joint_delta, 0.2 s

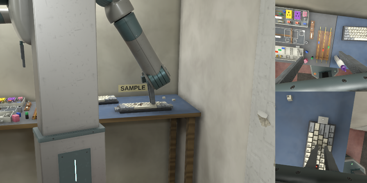R joints -13 28 27 103 22 -102 87, 327 -607 849, -4 -15 -99, -97 26 0, 21. L joints 77 14 -87 96 77 -91 81, 568 -18 1073, 0 0 -100, 0 -100 0, 128. Torso joints 915. Base. Camera -1197 268 1334, 87 -44 -24, -45 -89 0

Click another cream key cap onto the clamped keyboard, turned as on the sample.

R493505554470594503459500 L500500500499500500499500 B500500500
